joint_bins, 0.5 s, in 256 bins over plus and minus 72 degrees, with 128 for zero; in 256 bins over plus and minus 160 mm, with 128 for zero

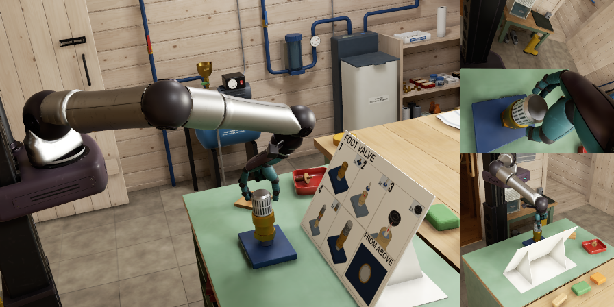R joints 53 83 62 67 140 -89 54, 488 -150 163, 0 -1 -100, -61 79 0, 57, tips 9 10 124, 25 82 126, 7 83 126, -10 43 57, -22 41 52. Torso joints 897. Camera -14 -1262 805, 33 86 -39, 91 -40 -12

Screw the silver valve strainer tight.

116 122 128 124 118 104 102 255 131 118 128 128 139 127 128 139 128 127 129 133 128 128 132 128
